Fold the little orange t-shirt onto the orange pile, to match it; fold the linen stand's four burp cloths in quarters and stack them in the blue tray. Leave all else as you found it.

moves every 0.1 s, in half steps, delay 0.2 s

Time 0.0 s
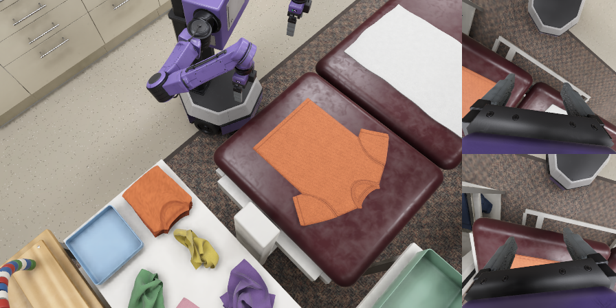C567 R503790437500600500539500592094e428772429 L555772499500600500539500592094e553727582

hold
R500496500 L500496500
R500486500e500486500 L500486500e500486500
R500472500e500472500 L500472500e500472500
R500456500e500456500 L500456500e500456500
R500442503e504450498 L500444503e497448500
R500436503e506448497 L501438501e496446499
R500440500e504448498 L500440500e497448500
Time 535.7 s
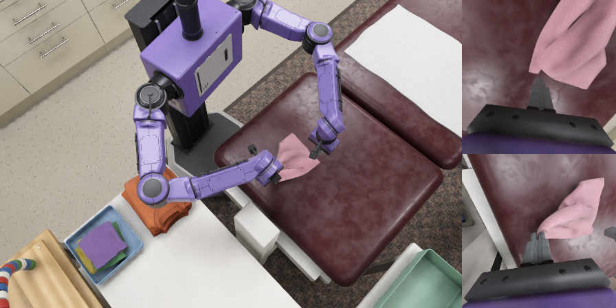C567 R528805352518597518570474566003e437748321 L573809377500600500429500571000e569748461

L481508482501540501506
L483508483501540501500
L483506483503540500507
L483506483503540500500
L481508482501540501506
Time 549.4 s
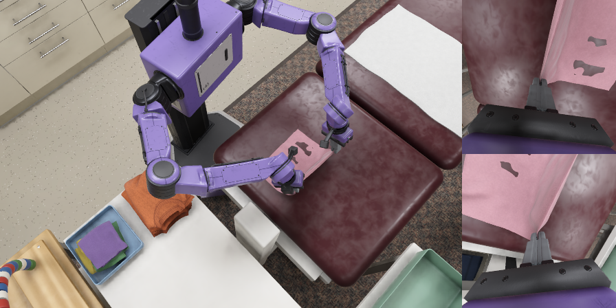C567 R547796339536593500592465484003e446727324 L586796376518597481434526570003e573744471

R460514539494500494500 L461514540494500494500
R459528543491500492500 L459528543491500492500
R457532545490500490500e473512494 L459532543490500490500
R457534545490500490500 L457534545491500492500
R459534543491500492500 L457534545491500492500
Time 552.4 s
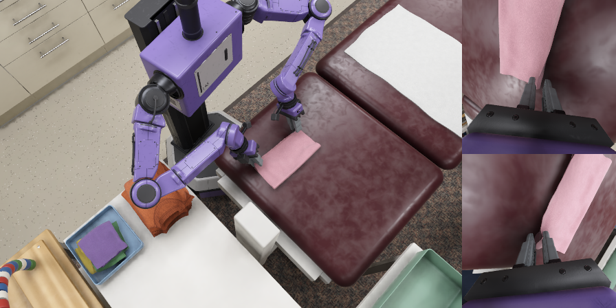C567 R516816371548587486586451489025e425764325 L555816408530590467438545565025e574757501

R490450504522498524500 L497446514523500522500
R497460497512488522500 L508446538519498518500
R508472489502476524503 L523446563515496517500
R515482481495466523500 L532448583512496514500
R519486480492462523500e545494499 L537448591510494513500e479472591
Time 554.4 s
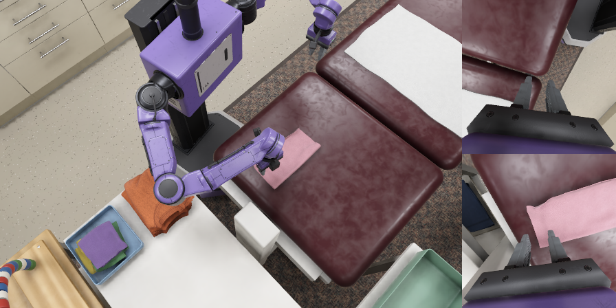C567 R525804359501600499580500560037e448756325 L576781474501600498422502562030e543740553

L511496541
L505498513503498500500
R501500499
hold
hold
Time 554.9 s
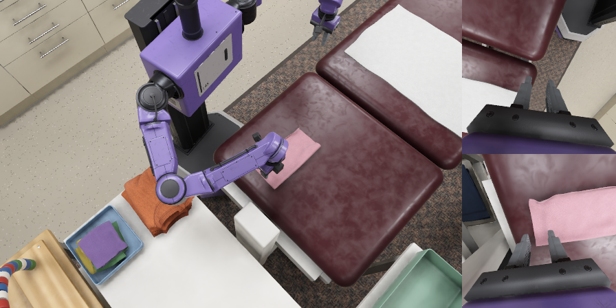C567 R526805357500600500573500569037e448757325 L580780486500600500420500560030e537739557

R497522503500500500503
R496546504501500499500
R493566507e487536507
R493566507e489538509 L500500500
R496546507501500499500
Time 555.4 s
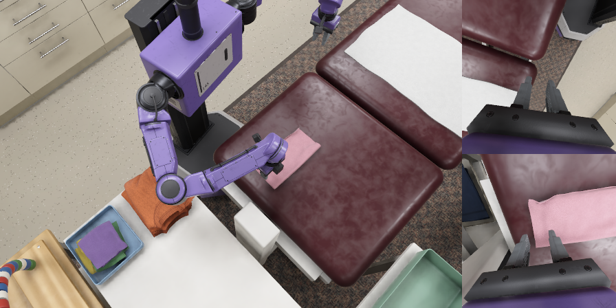C567 R526809357500600500573499569040e448760326 L580780486500600500420500560030e537739557

hold
hold
hold
hold
R500514500
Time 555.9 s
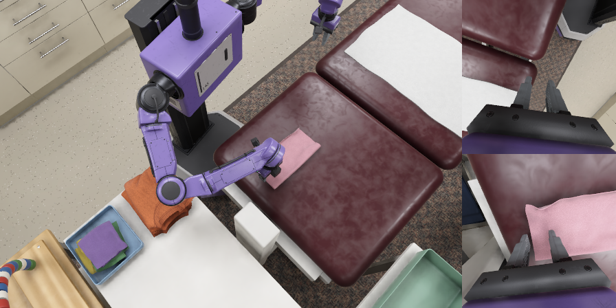C567 R525817358501600501573499569040e447764326 L580780486500600500420500560030e537739557

R500526500
R501524501
R503514503500500500495
R504504504
R504504504500500500489
R504504504
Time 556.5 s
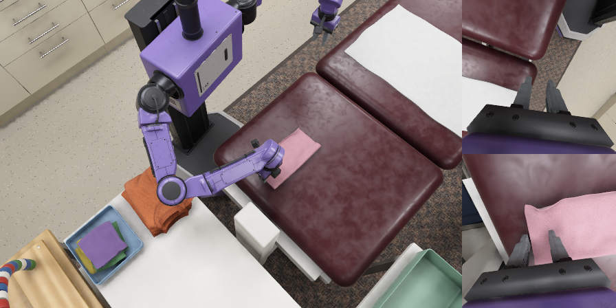C567 R525820359501600501573498569035e447765327 L580780486500600500420500560030e537739557

R504504504500500500494
R504504507
R504504507500500500495
R506504506
R504504504499500501494
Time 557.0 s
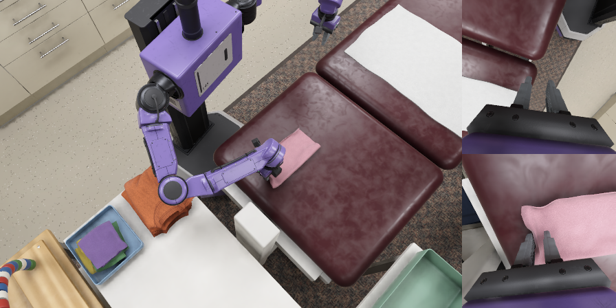C567 R526820360502600501572498569017e448765327 L579780486500600500420500560030e537739557

R504504504
R506504506500500500494
R504504504501500501494
R504504504
hold
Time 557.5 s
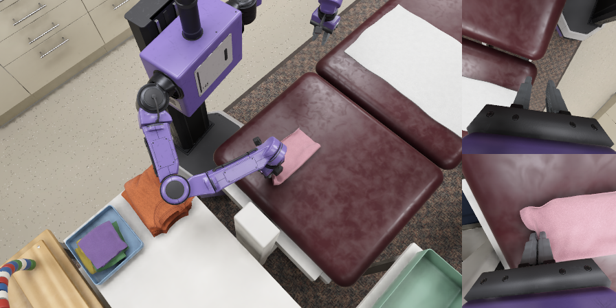C567 R528820361501600501572498569007e449765328 L580780486500600500420500560030e537739557

hold
hold
R496488496e496500499
R493474493e491492495
R490458490499500501500e490482490
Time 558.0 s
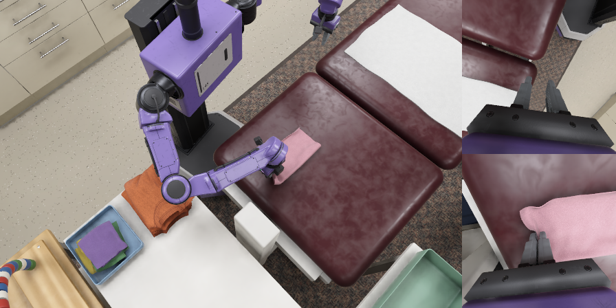C567 R528819361501600501572499569007e450765328 L580780486500600500420500560030e537739557

R487452490e493476490
R488452489
R490454490499500501500
R493470493
R496484496
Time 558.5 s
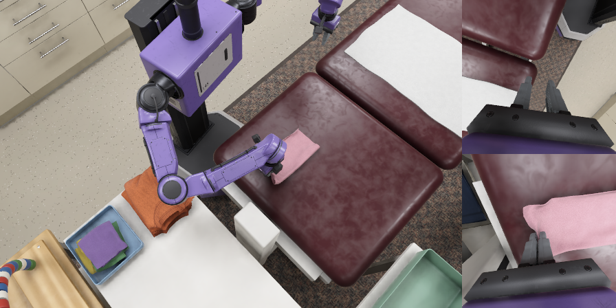C567 R526810359500600500572499569007e448760326 L580780486500600500420500560030e537739557

hold
hold
hold
R517486517494500506500
R535472533490500510500
R548462546486500514500e597466529
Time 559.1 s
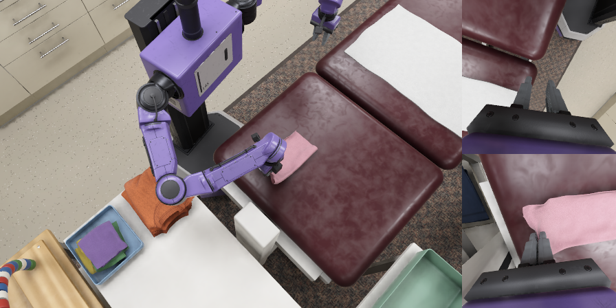C567 R525808358500600500573500569007e449758326 L580780486500600500420500560030e537739557

R552460550486500514500e598460536
R548468546486500512500e591464540
R543478541487500510500e577470541
R540486539487500510500
R540488539489500512500
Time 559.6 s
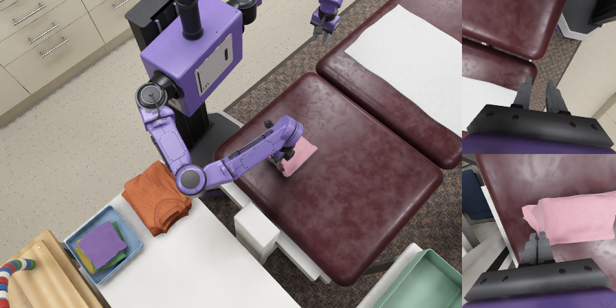C567 R535801367490599491572514568007e468751333 L580780486500600500420500560030e537739557

R542490540489500512500
R542492540490500510500e563478555
R542500537490500510500e556488557
R539512537490500510500e555496561
R538520536489500509500e552502564
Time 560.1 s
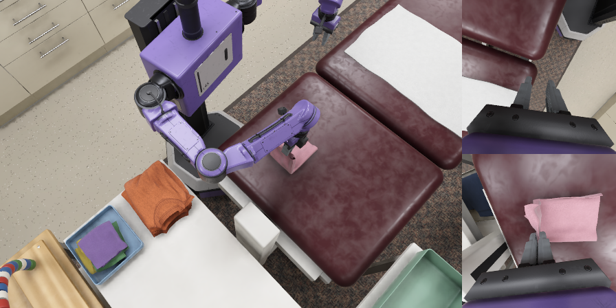C567 R544799376481597483570525567007e483745344 L580780486500600500420500560030e537739557

R539524537490500507500e545510565
R540524536490500507500
R539528537492500509500
R538538536490500510500
R536546535490498510500
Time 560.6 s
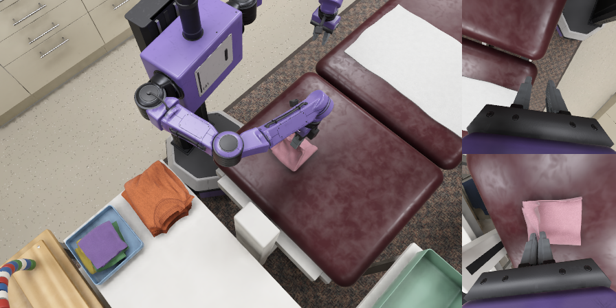C567 R552803384474594476568535564007e494746359 L580780486500600500420500560030e537739557

R536554535489498509500
R533554532490498507500
R523538522493500504500e516530582
R512520511
hold
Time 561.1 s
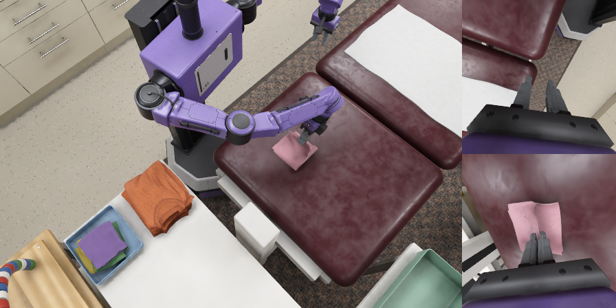C567 R560813391467589470565545561006e501752380 L580780486500600500420500560030e537739557

hold
hold
hold
R501502501500500500504
R503502503500500500514
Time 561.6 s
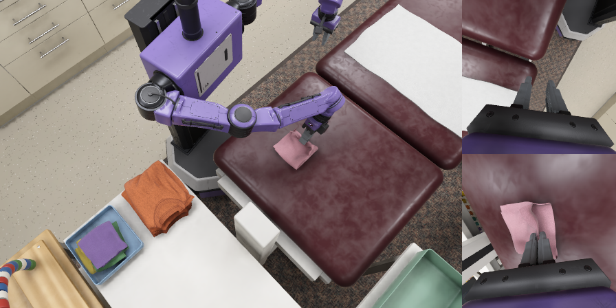C567 R561815392467589469565546561006e501753382 L580780486500600500420500560030e537739557

R504502504
R504502507501500499500
R512502517507500493500
R520502525514500486504
R526502533518500481500
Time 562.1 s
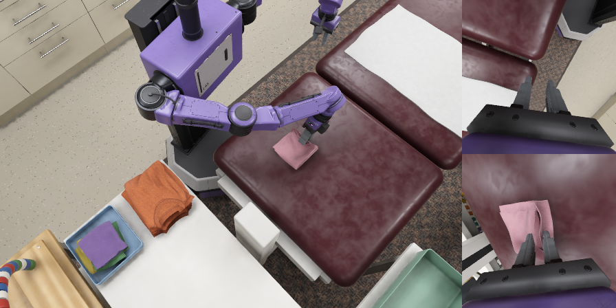C567 R562815393467589469565545561020e501753383 L580780486500600500420500560030e537739557

R526500533519498480505
R520490522519490483500
R513474507519482485505e487498444
R506462497520474488500
R501460493520474491500
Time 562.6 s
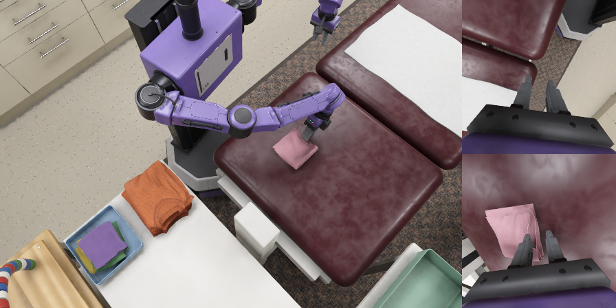C567 R567815399479596480568529568035e500752377 L580780486500600500420500560030e537739557

R500472494514480494500
hold
hold
R500500500500500500500
hold
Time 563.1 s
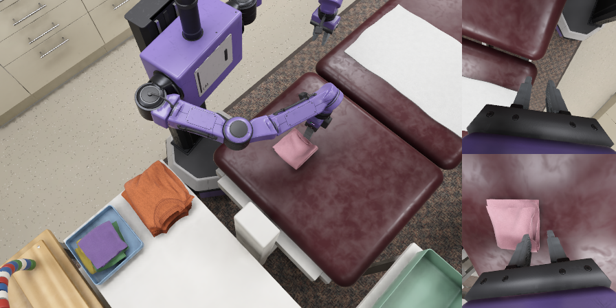C567 R567809398487598488558517579034e498751369 L580780486500600500420500560030e537739557

hold
R498498493503486500500
R497498486504472498503
R495496479507460498500e485512469
R494496478507456498500e484514468
R494494478508456497500e482516466
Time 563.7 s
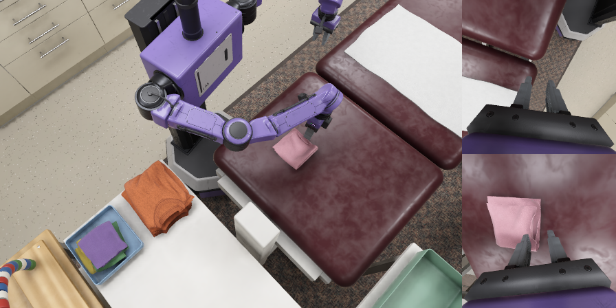C567 R567808396489599488551516585037e497752366 L580780486500600500420500560030e537739557

R492496479507456498500e482516469
R494496478507456498500
R492496479507456498504
R494494478507458498500
R494494478507458498500
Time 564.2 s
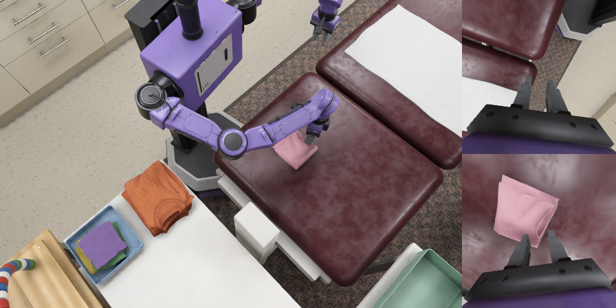C567 R566807392494599491520510597037e493755360 L580780486500600500420500560030e537739557

R494494480507456498500e483516478
R494496480507456498500e481520479
R492496479507456498500e481520479
R492496479507458498504e481514479
R492496479507458498500e483512481
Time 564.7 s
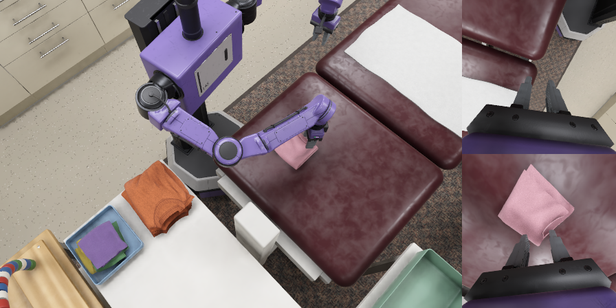C567 R564806387498600495488505599041e489758354 L580780486500600500420500560030e537739557

R494496480507458498500e483514483
R495504479507458498500
R498514479507460501500
R501522479506460503500
R501524479503462503500
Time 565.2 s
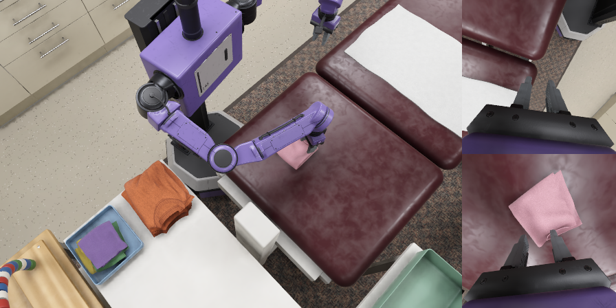C567 R563806383500600500458500591045e486761351 L580780486500600500420500560030e537739557

R501522479503462503500e497518506
R500522480503464503500e497518506
R500516486503474503500e497514506
hold
hold
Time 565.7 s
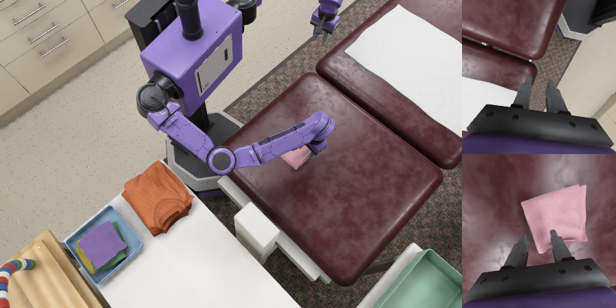C567 R563811378497600503434496575045e485764352 L580780486500600500420500560030e537739557

hold
hold
R499516501
R497530500
R497530500
hold
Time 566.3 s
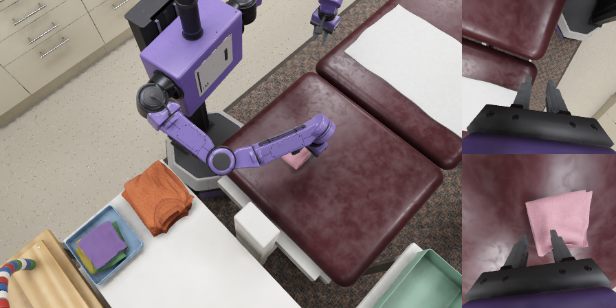C567 R563813378497600503432495573045e485766352 L580780486500600500420500560030e537739557

hold
hold
hold
R500508500
R500516500
R499524501
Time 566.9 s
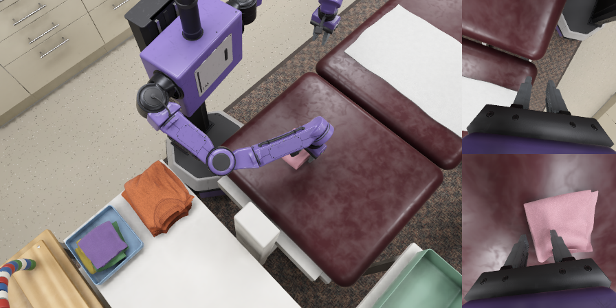C567 R563816378497600503432495573045e484766352 L580780486500600500420500560030e537739557

R499524501e494518506
R497518503
R496510504500500500493
R494504506
R493504504500500500494
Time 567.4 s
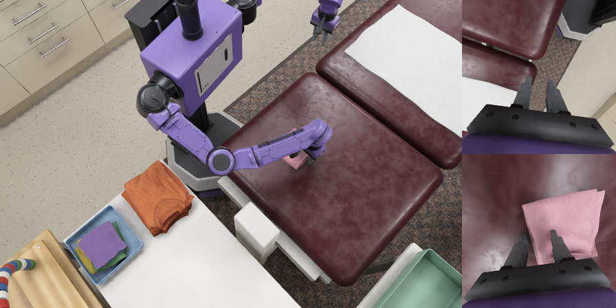C567 R563820378497600503432495573043e484769353 L580780486500600500420500560030e537739557

R493504504
R493504504500500500492
R494504506
R494504506500500500493
R493504507
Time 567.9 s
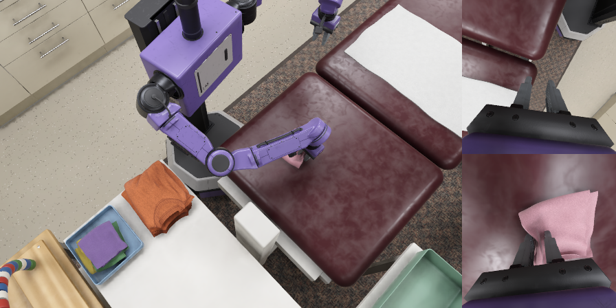C567 R562819379497600503432495573025e483769353 L580780486500600500420500560030e537739557

R492506506500500500493
R492506506
R492506506500500500494
R494506506500500500494
R496508504
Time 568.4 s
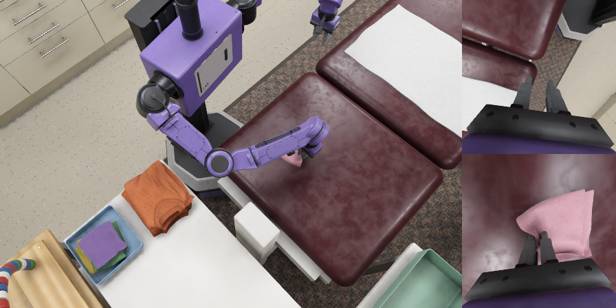C567 R560819380497600503432496573009e482769352 L580780486500600500420500560030e537739557

R497508503
hold
hold
R492482506499500499500
R489454512497500497500e498484487
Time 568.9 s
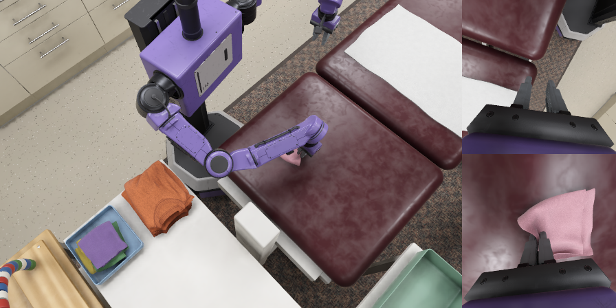C567 R560819381498600503431496573008e482769352 L579780486500600500420500560030e537739557

R486430514496500496500e500472483
R488424513496500496500e504466484
R489444509e503474489
hold
hold
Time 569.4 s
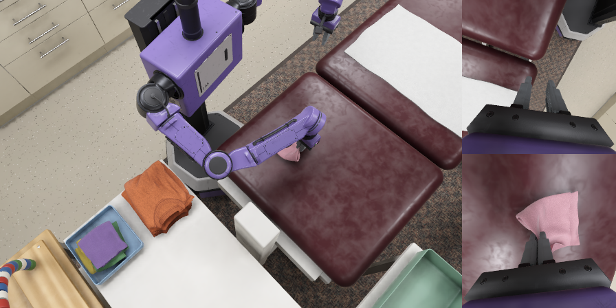C567 R557807384500600500431500573006e482764348 L580780486500600500420500560030e537739557

hold
hold
hold
hold
hold
hold
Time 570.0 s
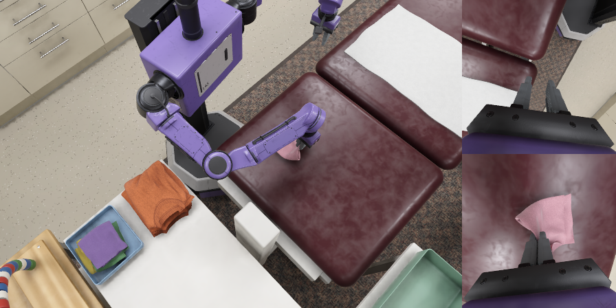C567 R557806384500600500431500573006e482764348 L580780486500600500420500560030e537739557

hold
hold
hold
hold
hold
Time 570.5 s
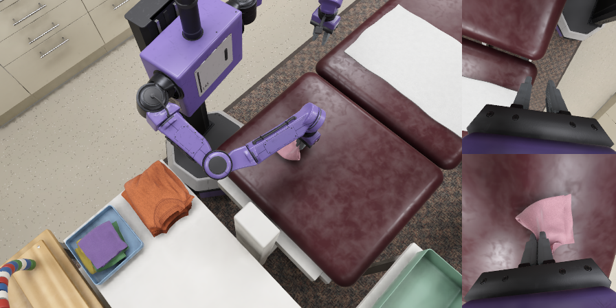C567 R557806384500600500431500573006e482764348 L580780486500600500420500560030e537739557

hold
hold
hold
R484472496
R470444491
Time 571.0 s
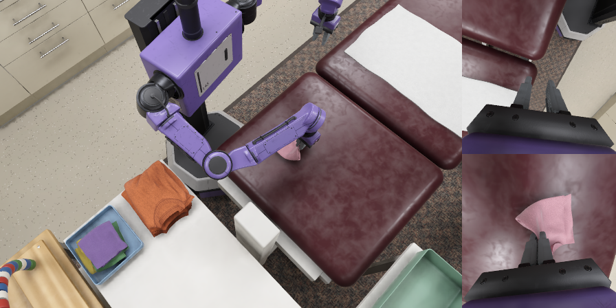C567 R557806384500600500431500573007e482764348 L580780486500600500420500560030e537739557

R457422487e481454459
R453418485e478450459
R450418486e477446461
R450420483e471448461
R438432469e455456454
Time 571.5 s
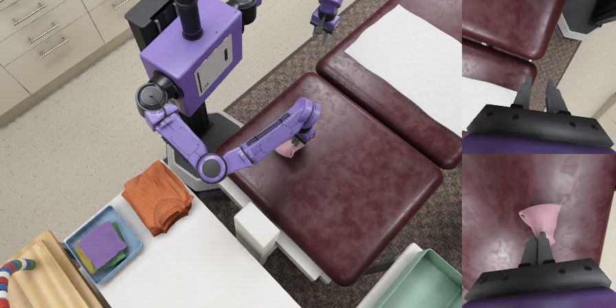C567 R549792381501600500431500573006e478755340 L580780486500600500420500560030e537739557

R427448452e441462449
R417460440e425470445
R414466434e415476447
R414466434e413476452
R412466435e406478457
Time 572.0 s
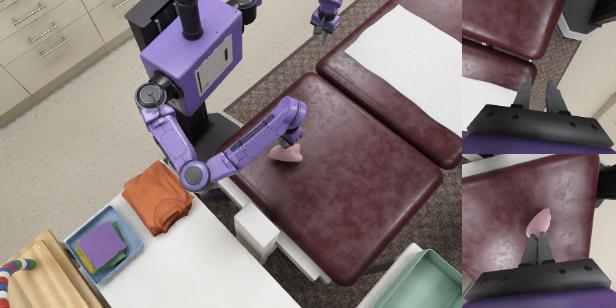C567 R534780372501600500431500573006e465748330 L580780486500600500420500560030e537739557

R412466435e403478463
R412464435e400476468
R414466434e402480475
R414466434e401478482
R414466434e398480488
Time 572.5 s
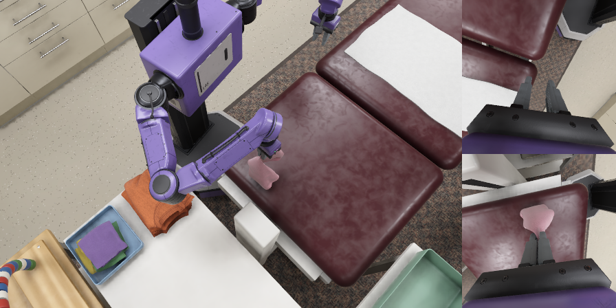C567 R516773358501600500431500573007e444743322 L580780486500600500420500560030e537739557

R412466433e397482495
R412478430e395490502
R412488424e391494507
R413496420e391496515
R415500418e394494521
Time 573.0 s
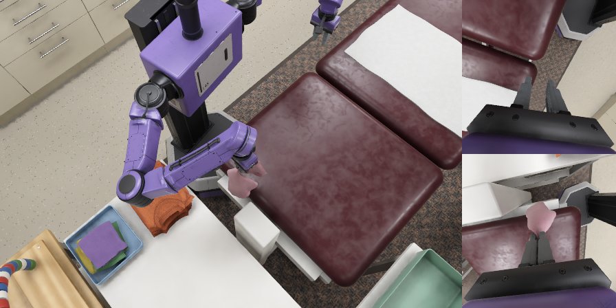C567 R497767344501600500431500573006e421741321 L580780486500600500420500560030e537739557

R415500418e399492528
R415500418499500501500e403490532
R415500418499500501490e412490537
R415500418e417488540
R415500418e425486541
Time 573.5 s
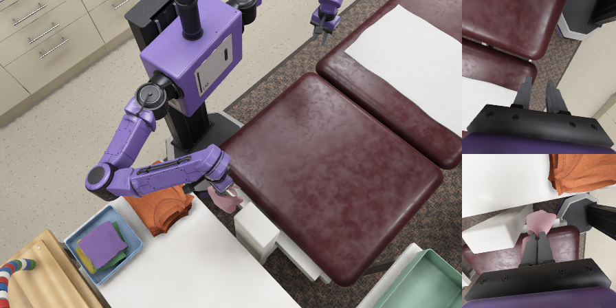C567 R479767326500600500431500573006e399739328 L580780486500600500420500560030e537739557

R413500420
R415500418
R413500423
R402500434502500504500
R390502447504500507500e445488549
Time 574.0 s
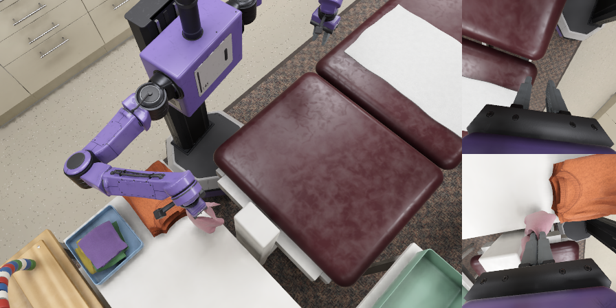C567 R461767309500600501431500573006e385737336 L580780486500600500420500560030e537739557

R380502457506500508500e447482552
R376502462509500508500e452488551
R375502463509500508500e457492548
R376504462509500508500e466494542
R375504460507500510500
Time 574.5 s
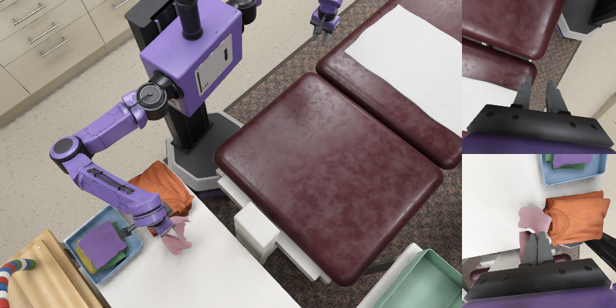C567 R436768299496600505431493572006e375734347 L580780486500600500420500560030e537739557

R376504462507500510500
R376502462507500510500
R378504466507500510500
R386510483507500510500e485492524
R398516505507500510500e480486536
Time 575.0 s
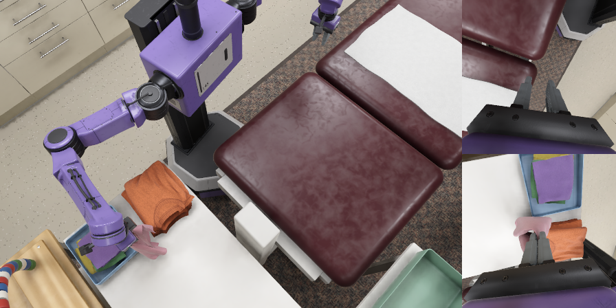C567 R409769291490599512432485572006e370733353 L580780486500600500420500560030e537739557

R409520520507500510500
R411522526509500508500
R413522527509500508500e481486540
R411522526509500508500
R411522526507500510500
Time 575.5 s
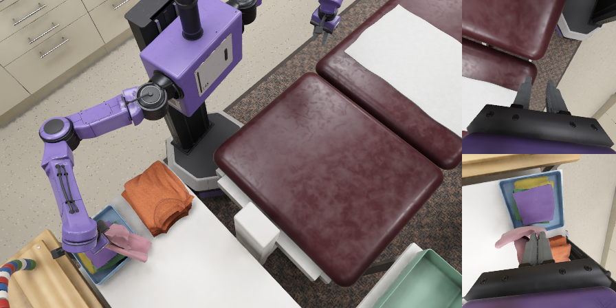C567 R389773294484597518433476570006e365731361 L580780486500600500420500560030e537739557

R417522526509500508500
R444514518
R471508511
hold
hold
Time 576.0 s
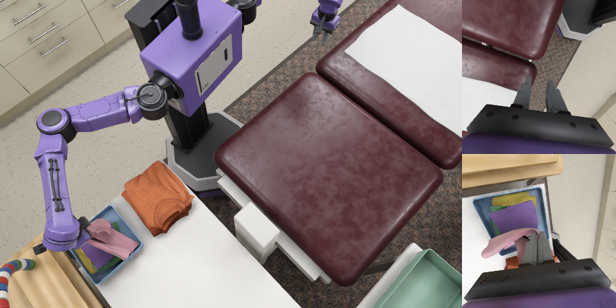C567 R374777299479595523434469569006e363731367 L579780486500600500420500560030e537739557

hold
hold
hold
hold
hold
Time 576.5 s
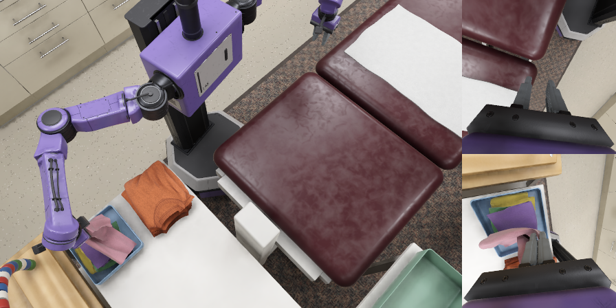C567 R374777299479595522435469569006e363731367 L580780486500600500420500560030e537739557

hold
R500498500503500503500
hold
hold
R500500500
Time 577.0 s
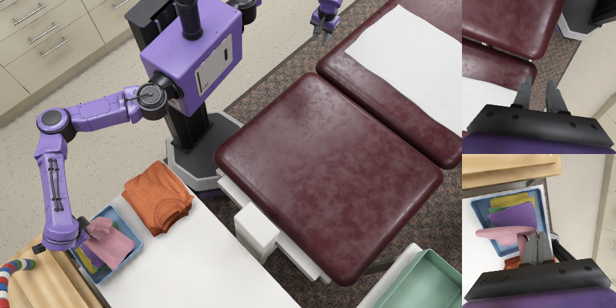C567 R374777299479595523435468569006e363731367 L580780486500600500420500560030e537739557

R500500500499500499500
hold
hold
hold
hold
